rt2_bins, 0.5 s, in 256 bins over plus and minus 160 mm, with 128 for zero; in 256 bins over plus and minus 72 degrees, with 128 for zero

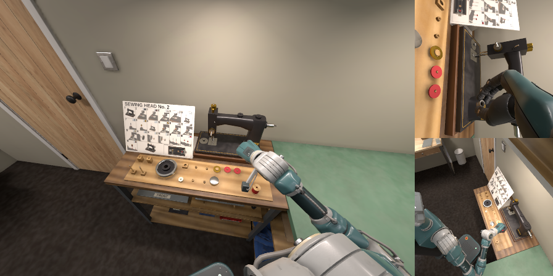R 438 -344 157, 32 -53 -79, 92 38 12, 9, tips 16 35 124, 23 59 125, 6 59 126, -10 41 61, -21 40 55. Base. Head -21 44. Camera 128 -34 653, 68 -25 -69, -35 -94 0

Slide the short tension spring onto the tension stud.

0 168 163 140 98 113 148 255 127 129 127 128 128 128 128 128 128 128 128 128 128 129 127 128 128 128 128 128
